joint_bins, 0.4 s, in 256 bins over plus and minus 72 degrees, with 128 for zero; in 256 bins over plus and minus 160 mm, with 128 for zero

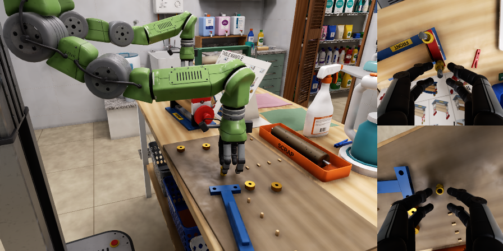R joints 19 -7 53 48 38 -115 -51, 490 -341 41, 0 0 -100, 34 94 -1, 28, tips 19 -22 146, 18 22 147, -18 22 147, -18 -22 147. L joints 6 17 50 36 132 130 16, 599 258 155, -1 2 -100, 35 94 1, 27, tips 18 21 146, 18 -22 146, -18 -21 146, -18 21 147. Torso joints 841. Base. Camera 147 -877 443, 34 85 -40, 93 -38 -1

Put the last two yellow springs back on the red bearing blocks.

128 129 125 127 126 132 126 57 128 128 128 128 128 128 128 128 128 128 128 128 128 128 128 128 128 128 128 54 128 128 128 128 128 128 128 128 128 128 128 128 128 128 128 128
